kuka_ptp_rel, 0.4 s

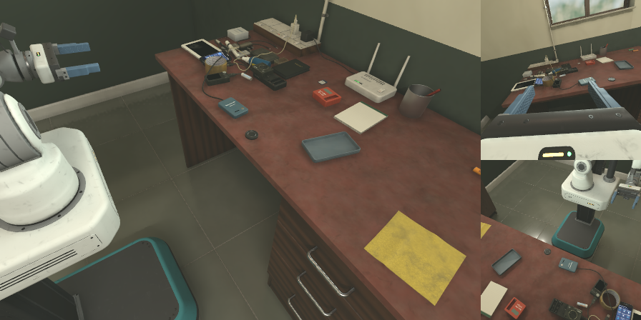R joints -94 27 144 -84 85 -2, 259 305 220, 100 -2 -9, -3 -99 -11, 100. Torso joints 444. Camera 215 -492 551, 38 58 -72, 84 -54 1

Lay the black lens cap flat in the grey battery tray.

PTP_REL {A1 9.65, A2 0.23, A3 -3.16, A4 4.42, A5 -7.32, A6 -10.90}
GRIP(63.6)
